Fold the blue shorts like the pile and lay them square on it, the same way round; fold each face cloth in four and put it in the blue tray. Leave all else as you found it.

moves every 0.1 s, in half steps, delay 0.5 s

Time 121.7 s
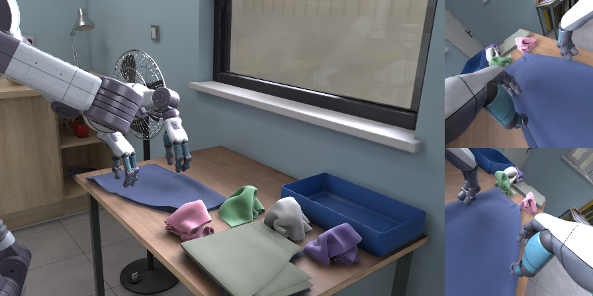C518 R424638588500600500567500426060t522518653i530598654m506598654e439557505 L465638620499600500445500583059t521481653i530403655m506402655e348593680

hold
L500498500
R500502500 L500500500
R500504500 L500504500
R500506500 L498508501
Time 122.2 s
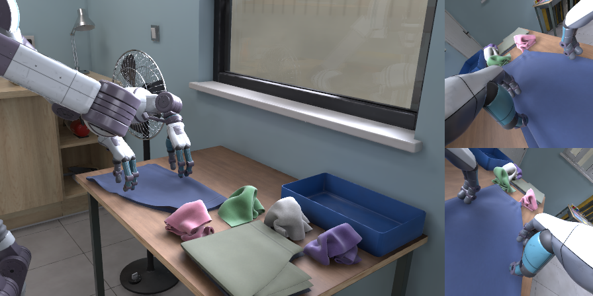C518 R424641589500600500565500424060t522518653i530598654m506598654e438559506 L467641620500600500446500584059t521481653i530403655m506402655e349594678

R501508502 L497510499
R501510502 L497512499
R501510502 L499512498
R503508501 L500510500
R502508499 L498508501
R500506500 L498508501
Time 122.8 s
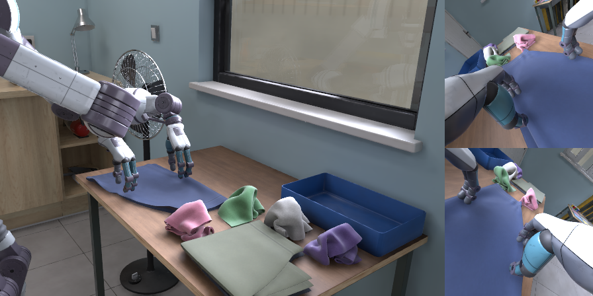C518 R424642589500600500566500424060t522518653i530598654m506598654e437560506 L466642620500600500446500584059t521481653i530403655m506402655e349595678

hold
R500500500
hold
hold
R500502500
